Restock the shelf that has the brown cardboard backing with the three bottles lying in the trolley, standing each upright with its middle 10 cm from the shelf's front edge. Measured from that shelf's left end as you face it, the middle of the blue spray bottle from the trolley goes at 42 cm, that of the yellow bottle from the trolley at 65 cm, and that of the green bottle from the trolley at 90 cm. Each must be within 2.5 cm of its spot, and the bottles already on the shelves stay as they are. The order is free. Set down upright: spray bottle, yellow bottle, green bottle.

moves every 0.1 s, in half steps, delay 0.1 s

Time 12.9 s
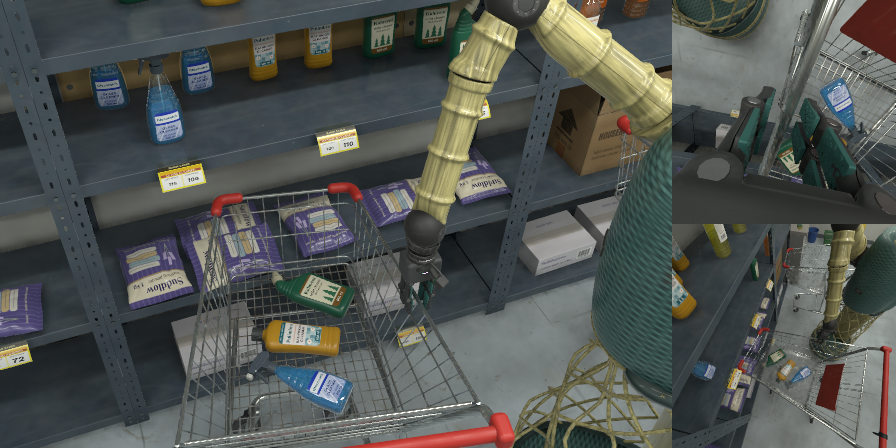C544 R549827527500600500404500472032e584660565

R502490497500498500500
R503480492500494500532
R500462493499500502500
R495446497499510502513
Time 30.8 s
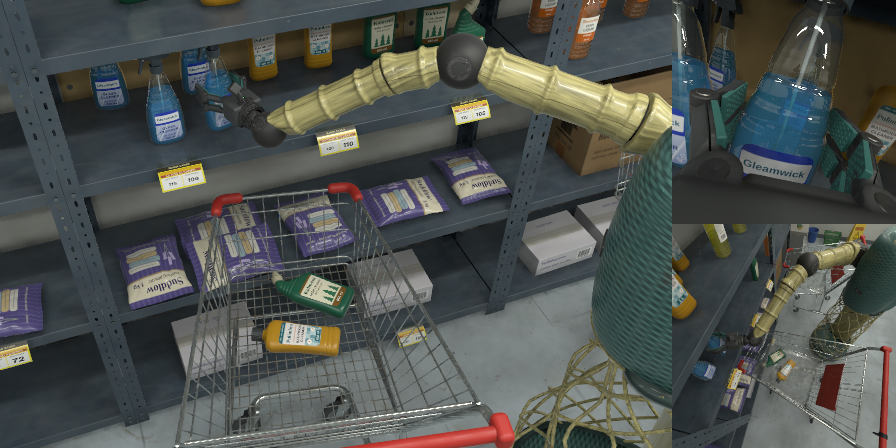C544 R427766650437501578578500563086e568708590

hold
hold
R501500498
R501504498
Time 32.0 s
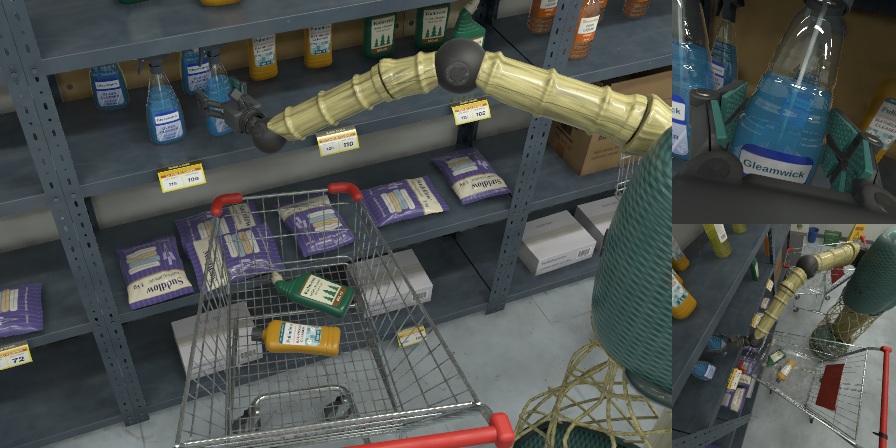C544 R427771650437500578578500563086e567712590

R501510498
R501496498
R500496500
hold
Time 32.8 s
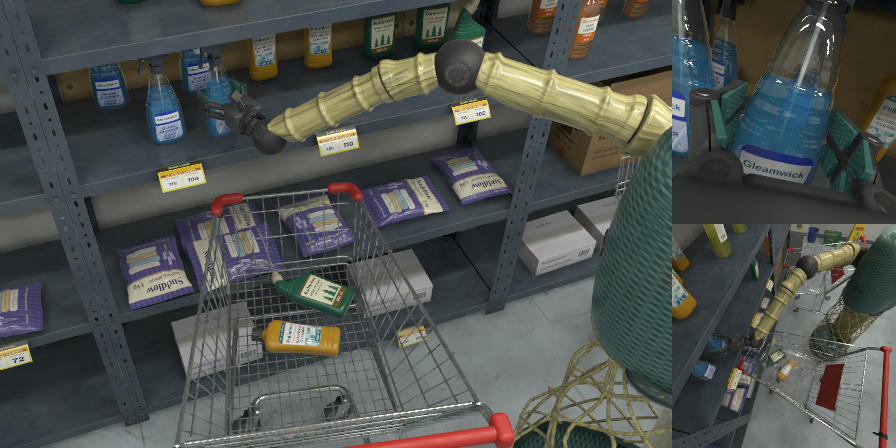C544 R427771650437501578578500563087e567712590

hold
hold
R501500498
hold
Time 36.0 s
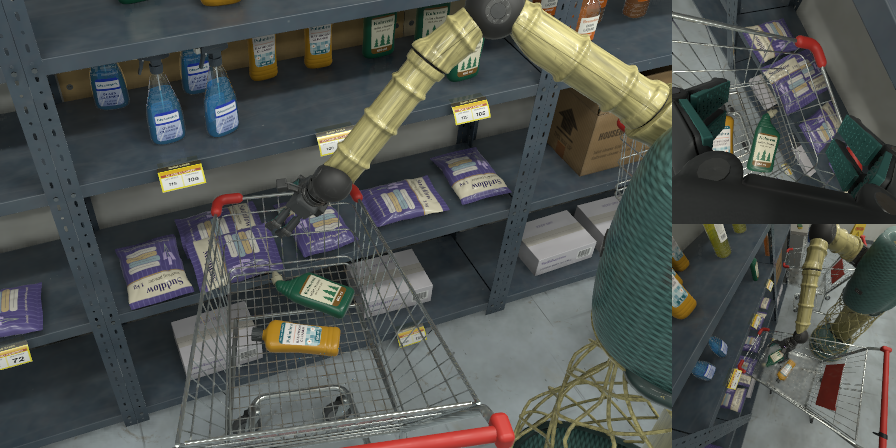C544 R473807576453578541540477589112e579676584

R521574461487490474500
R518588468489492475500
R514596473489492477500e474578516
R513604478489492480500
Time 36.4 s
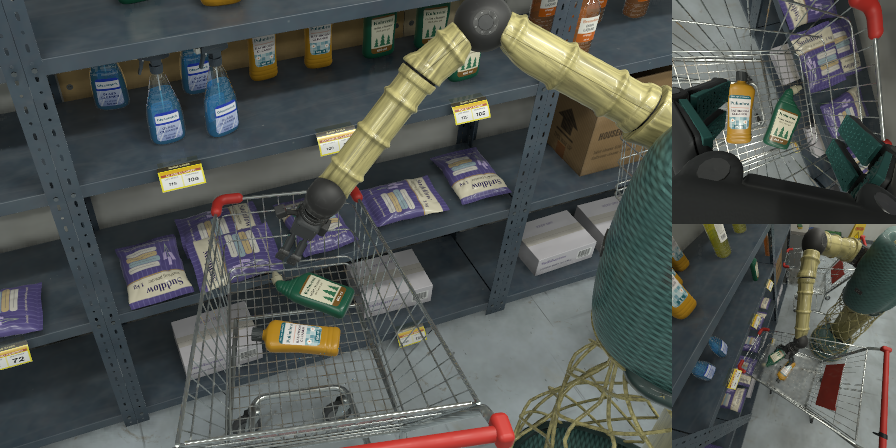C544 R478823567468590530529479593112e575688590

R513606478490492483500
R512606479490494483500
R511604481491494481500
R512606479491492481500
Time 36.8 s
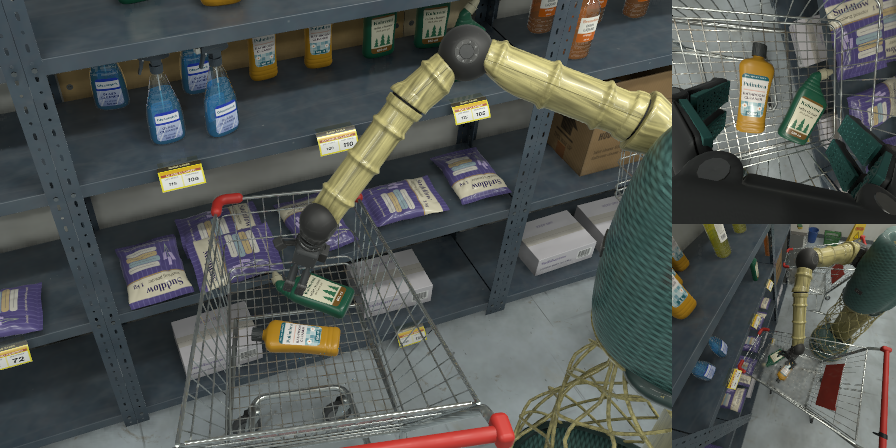C544 R481846563480595522521483596112e569708593

R512604479493492483500
R512598479492494484500
R509584480492494487500
R506566487495496489500
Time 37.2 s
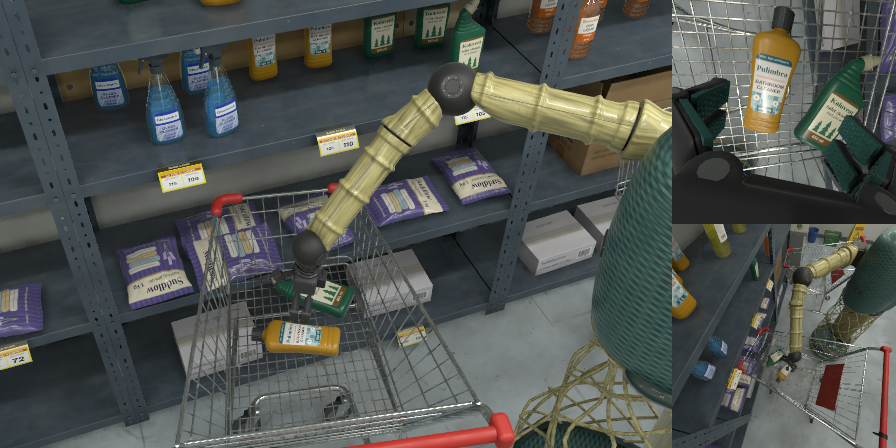C544 R483868558492599515514486598112e566731593

R506544492496498492500
R503522495
hold
hold
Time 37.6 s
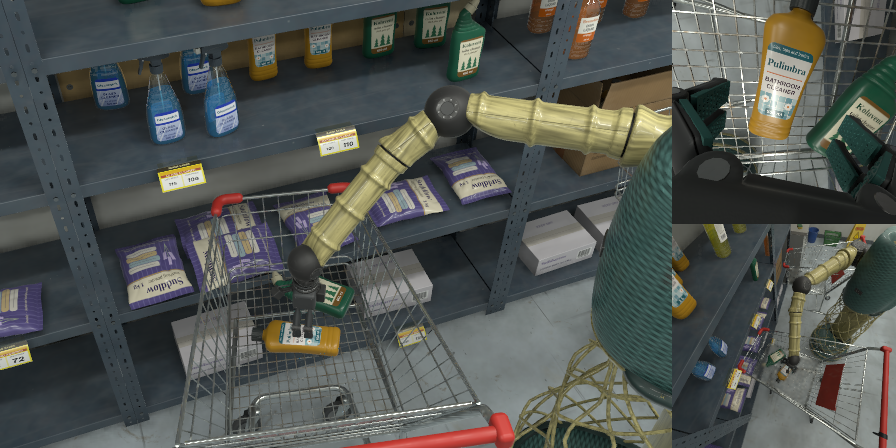C544 R484878556498599512511489599112e566742592

R500500500
hold
R501506498
R503514500
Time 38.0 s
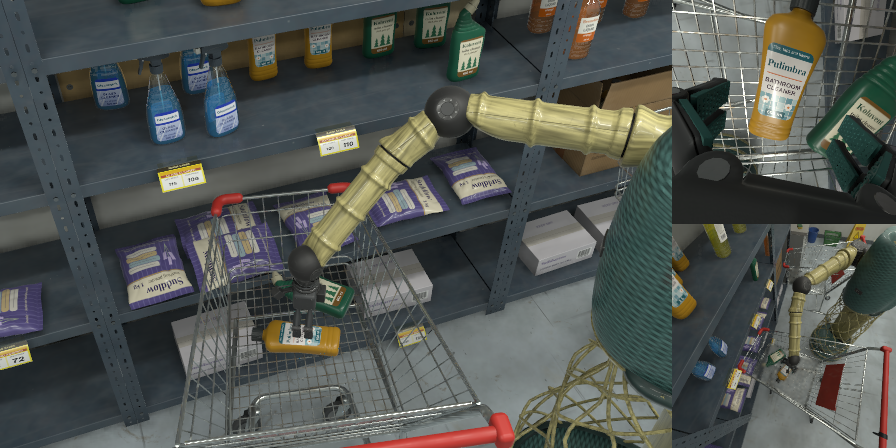C544 R484879556498599512511489599112e566742592

R504532501
R503552502500498500500e499538487
R505568503e498552482
R506576502
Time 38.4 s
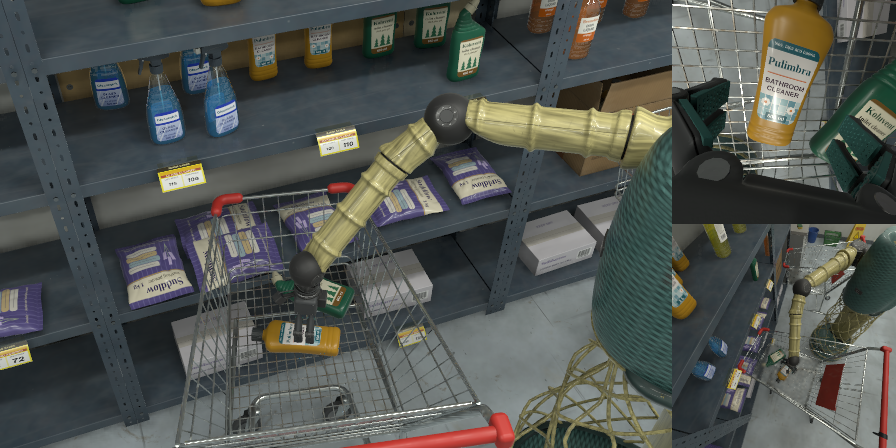C544 R485885556498599512511489599112e566747590

R505574503
R502566504
R501556506
R499546504
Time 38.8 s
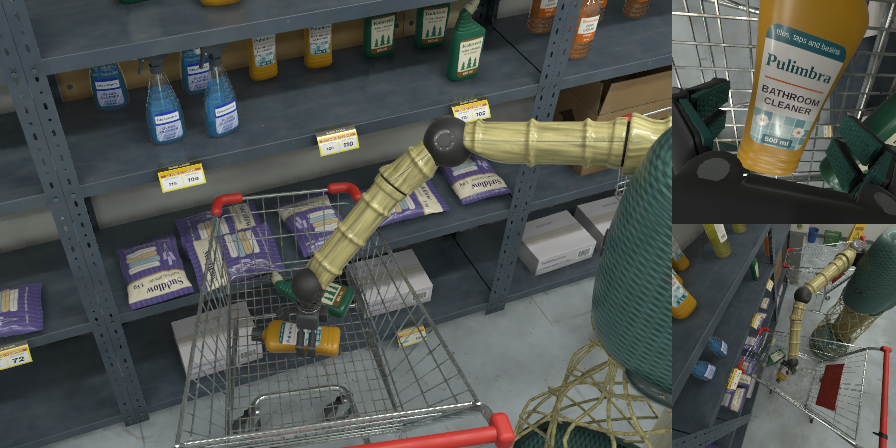C544 R486901557499599511510489599112e567761586

R499532504
R499520502
R500512500
hold
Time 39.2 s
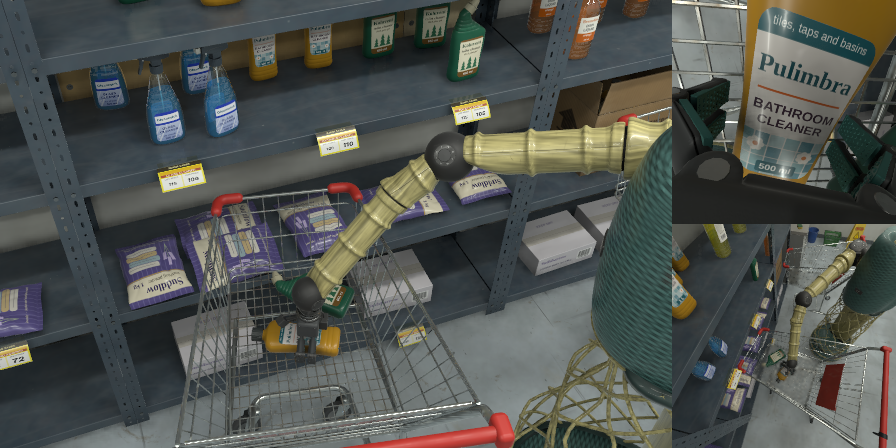C544 R486909558498599511510489599112e568768584

hold
R500498500500500500460
R500498500500500500460
R500500500500500500460
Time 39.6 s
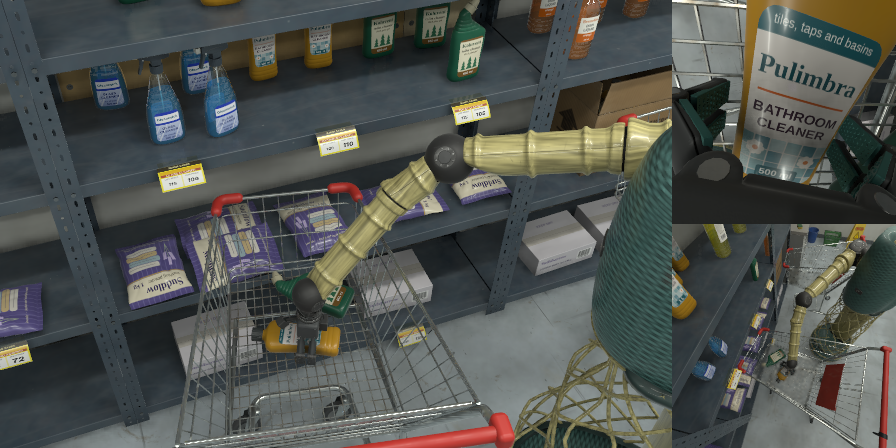C544 R486909558498599511510489599109e568769584

R501506506502500501460
R502512511504500501460
R502514511506500499490
R502512511506500499490
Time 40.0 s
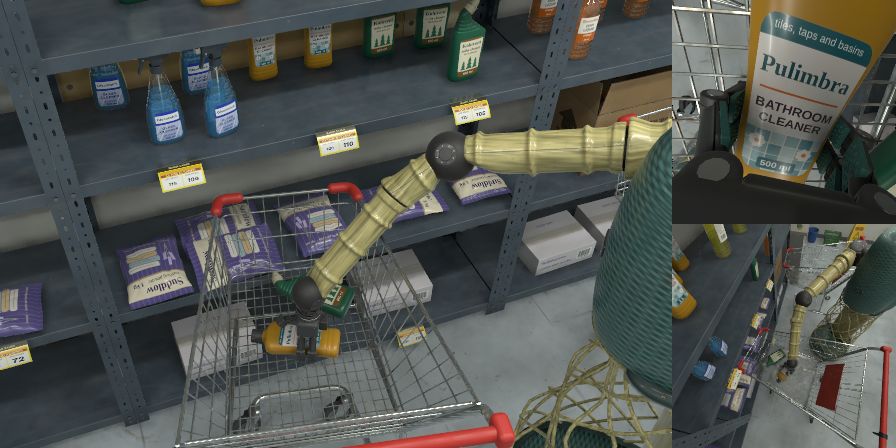C544 R485908556498600509510491599077e568768585

R502504511504500501490
R502490511
R500466510
R499438502
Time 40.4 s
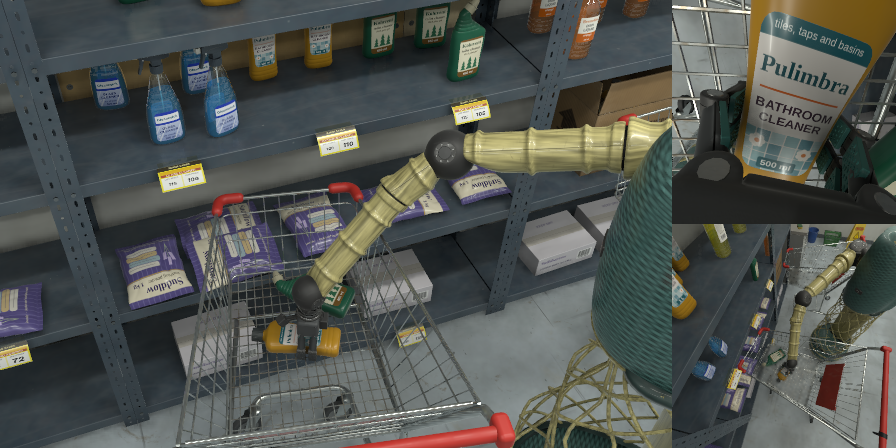C544 R486907558498599510511490599077e568767586

R498412499
R501402498e493410524
R501408498e494414518
R498422499e498432513
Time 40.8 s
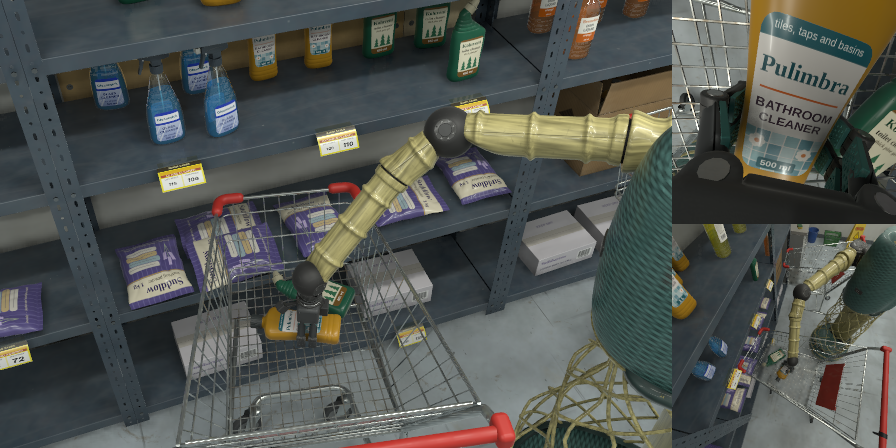C544 R486892558497599511510489599077e566752590

R498444499e501458513
R500464500
R503484500
R498490499
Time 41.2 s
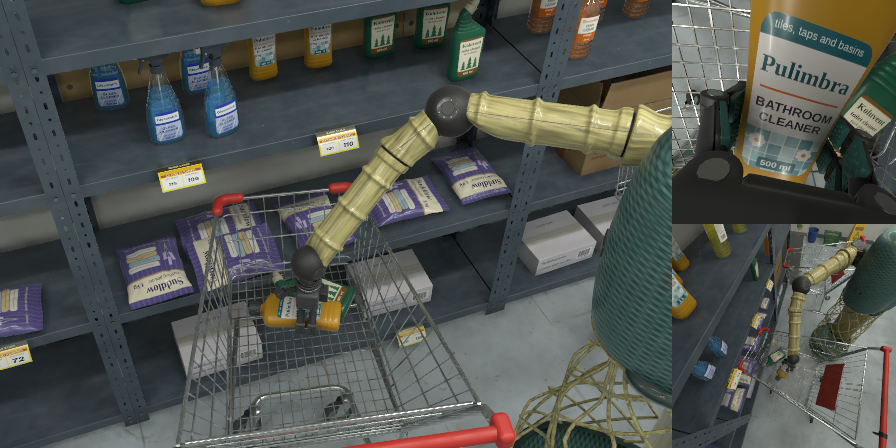C544 R486880558498599511510489599077e566742593

hold
hold
R500486503502502504500
R503470507506504509500
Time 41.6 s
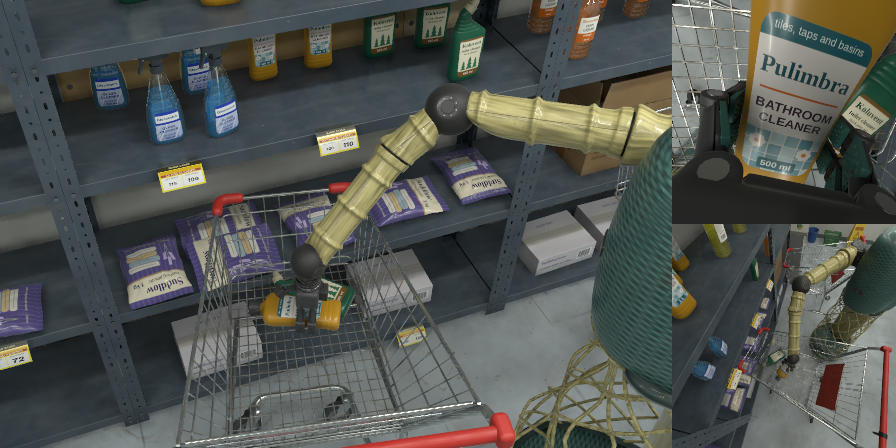C544 R486879558498599511510489599077e566741593

R502446514510508514500
R505428521512510518500
R505408528515514523500
R507398532519516526500
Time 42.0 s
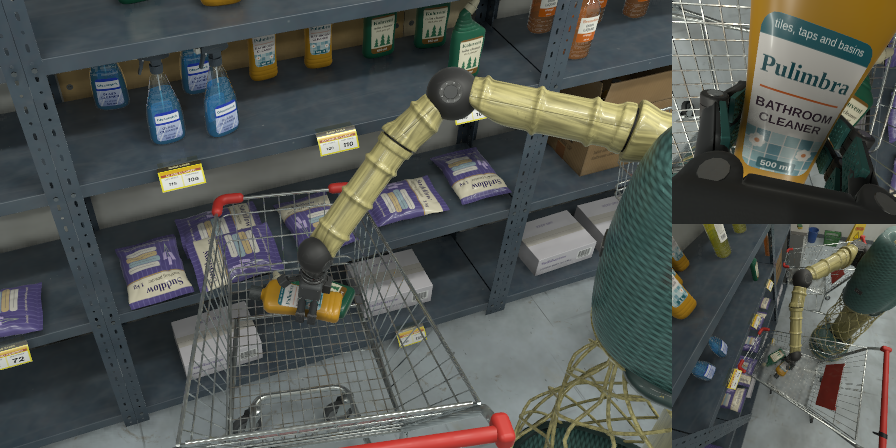C544 R486870561489598518517484597077e566728593

R507392532520516527500e508374457
R507392532520516527500e513380450
R504392532520516527500e515392447
R506390533520518527500e520400451
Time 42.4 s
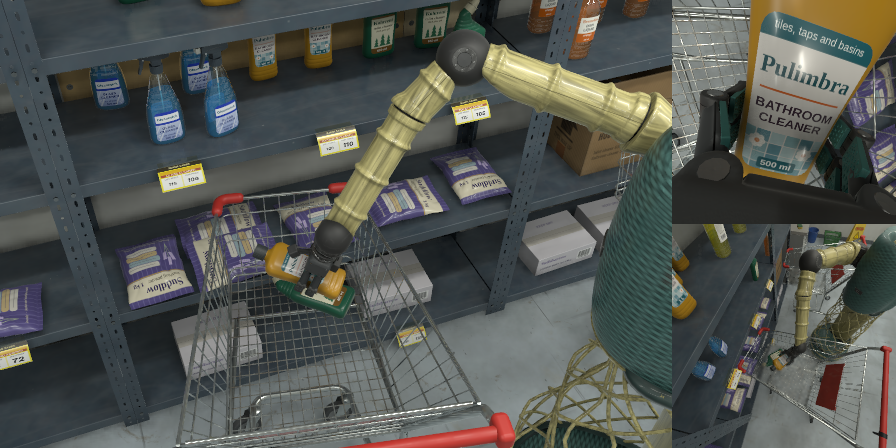C544 R487849568473591533532476592077e568702585

R506392533520518527500e524410453
R507392535520516527500e525416454
R508400537520516527500e525428459
R508406545519518528500e521442463
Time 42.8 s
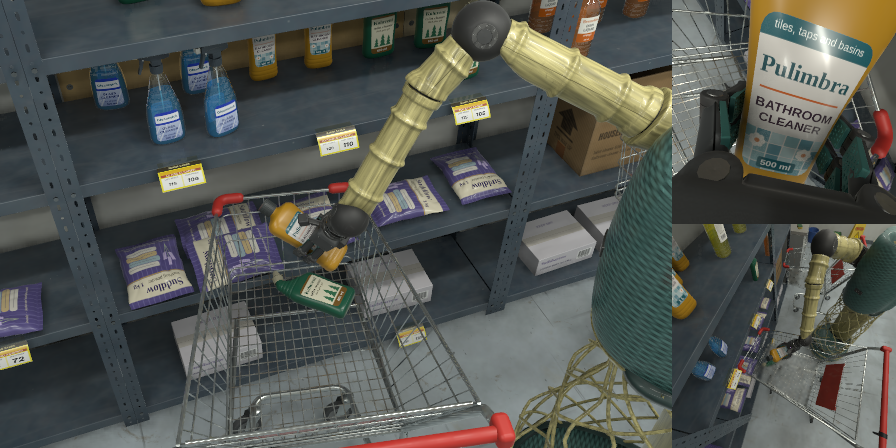C544 R489826575461578549549472583077e573681576

R510418551521518529500
R509426556522516528500
R512434560520516527500e512478494
R513438561520518527500e511490525
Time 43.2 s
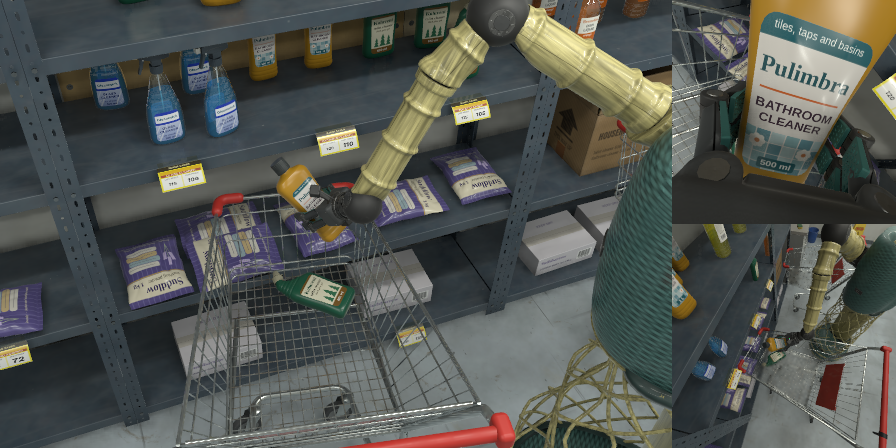C544 R491809586454561564564473572077e578671569

R512438563519518528500e508494523
R514438564521516529500
R513436561522516528500
R513438558520518527500
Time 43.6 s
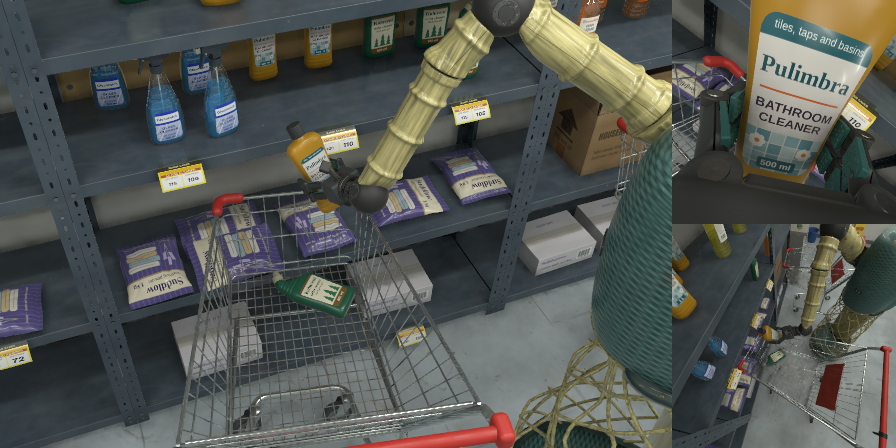C544 R493796600452541577577479560077e580668572

R512438560519518528500e502498504
R514440564520516527500e504506532
R514440564520516527500e505506535
R514442564519516526500
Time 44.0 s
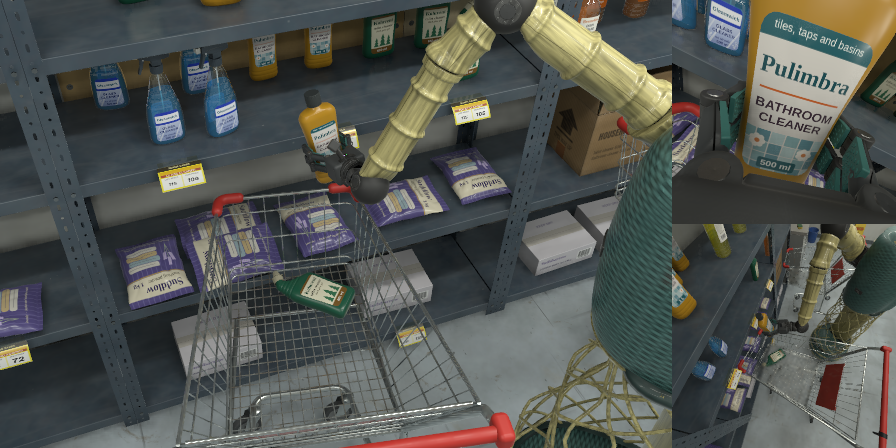C544 R496783613456520588588488547077e581667575

R505450565517514522500
R495460570514512518500
R485474580508508513500
R476486589
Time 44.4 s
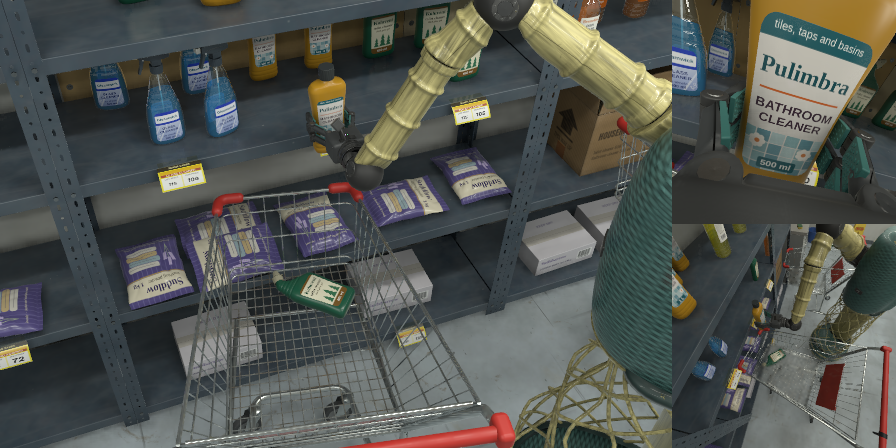C544 R497772628464502593593498536077e581669579

R472494591502500501500e499520536
R469496588e497524535
R467498584e499526539
R468502583e499528539
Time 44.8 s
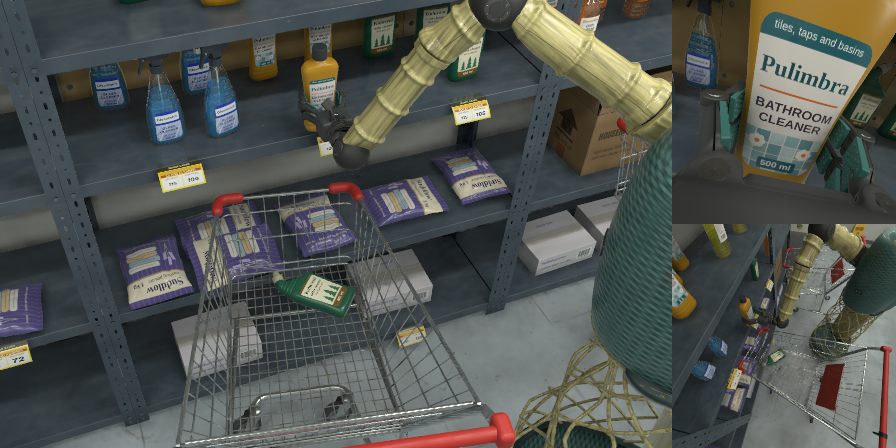C544 R491771648466499594594500534077e581673588

R474506577
R476510564
R482514546
R486514534
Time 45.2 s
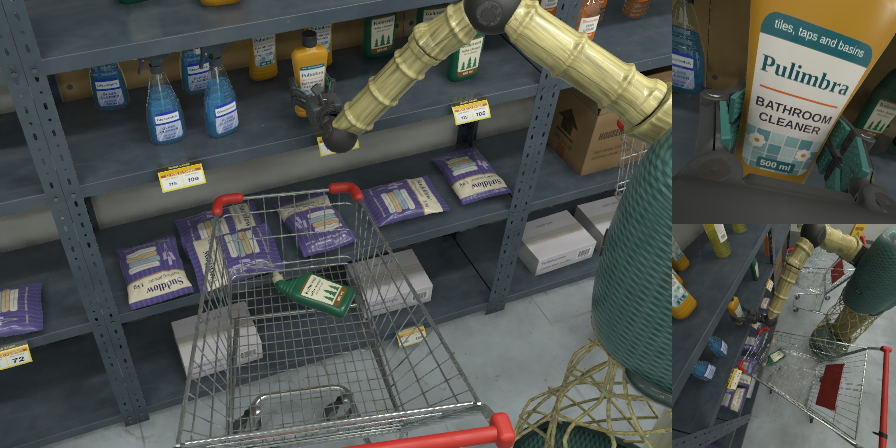C544 R484773664465500594594500535077e581680596

R491510520
R495504511
R500502503
R500498500
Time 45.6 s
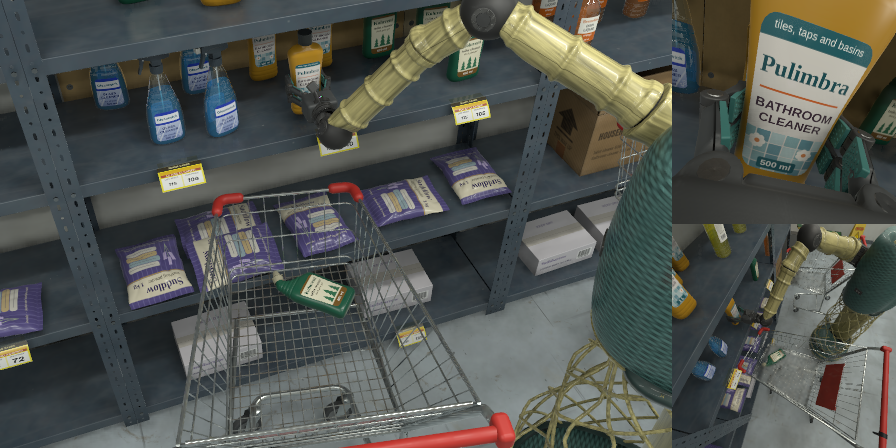C544 R482776670465500594594500535077e580685599

hold
hold
R501498498
R501502498
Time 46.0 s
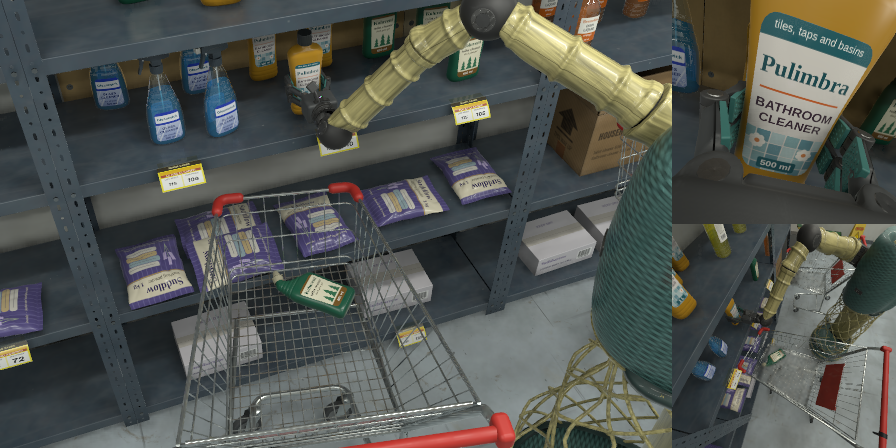C544 R482776671465500594594500535077e580685599

R501506498
R501508498
R501506498
R501506498
